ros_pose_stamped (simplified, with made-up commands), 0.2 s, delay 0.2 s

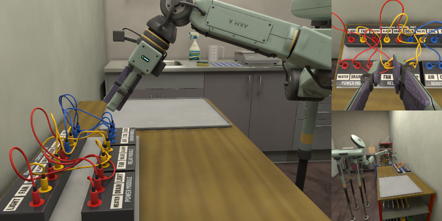R 822 245 201, 57 0 -82, 0 -100 0, 23. Base. Camera 768 894 357, -9 -96 -27, -100 9 0
pose: {position: {x: 0.8222, y: 0.2455, z: 0.2014}, orientation: {x: 0.954, y: -0.002, z: 0.301, w: 0.000}}
gripper: {position: 0.0228}
base: {forward: 0.0000, left: 0.0000, turn_left: 0.000}

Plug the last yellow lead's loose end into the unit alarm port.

finished: true
